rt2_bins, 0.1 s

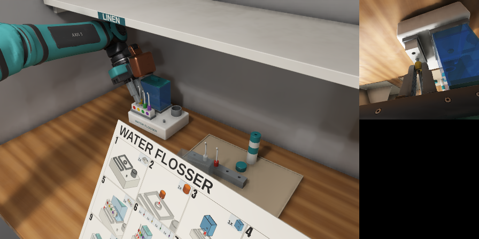R 681 60 964, -6 -56 -83, 100 -9 -1, 12. Camera 92 -566 1456, 65 51 -56, 62 -79 0

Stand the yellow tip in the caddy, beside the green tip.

0 128 128 128 128 128 128 234
